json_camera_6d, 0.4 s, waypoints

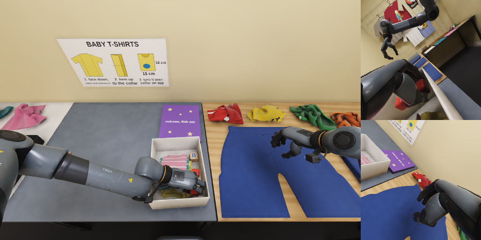R 373 110 576, 1 66 75, -26 -72 64, 30, tips 17 24 123, 26 70 125, 6 70 124, -15 70 121. L 56 281 613, 42 63 65, -91 22 36, 30, tips 16 -22 123, 25 -68 124, 6 -69 125, -14 -42 57. Base. Head 0 49. Camera 748, 0 -66 -75
{"right": {"position": [0.373, 0.110, 0.576], "rotation": [-0.966, 0.200, -0.163, -0.258, -0.724, 0.640], "gripper": 0.030, "thumb": [0.017, 0.024, 0.123], "index": [0.026, 0.070, 0.125], "middle": [0.006, 0.070, 0.124], "ring": [-0.015, 0.070, 0.121]}, "left": {"position": [0.056, 0.281, 0.613], "rotation": [-0.083, 0.740, -0.667, -0.905, 0.224, 0.361], "gripper": 0.030, "thumb": [0.016, -0.022, 0.123], "index": [0.025, -0.068, 0.124], "middle": [0.006, -0.069, 0.125], "ring": [-0.014, -0.042, 0.057]}, "base": [0.000, 0.000, 0.000], "head": [0.002, 0.850]}

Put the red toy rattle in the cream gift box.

{"right": {"position": [0.373, 0.109, 0.576], "rotation": [-0.966, 0.200, -0.163, -0.258, -0.724, 0.640], "gripper": 0.030, "thumb": [0.017, 0.024, 0.123], "index": [0.026, 0.070, 0.124], "middle": [0.006, 0.071, 0.124], "ring": [-0.015, 0.070, 0.121]}, "left": {"position": [0.055, 0.289, 0.620], "rotation": [-0.083, 0.741, -0.667, -0.902, 0.229, 0.366], "gripper": 0.015, "thumb": [0.019, -0.043, 0.117], "index": [0.025, -0.058, 0.122], "middle": [0.006, -0.058, 0.121], "ring": [-0.013, -0.042, 0.057]}, "base": [0.000, 0.000, 0.000], "head": [0.000, 0.850]}
